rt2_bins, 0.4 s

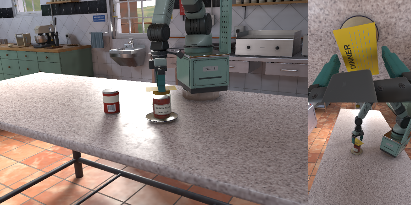R 283 294 1056, 0 0 -100, -14 -99 0, 94. Camera 547 1525 1353, -18 -94 -28, -98 20 -4

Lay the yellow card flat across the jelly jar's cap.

0 125 125 169 128 128 128 1
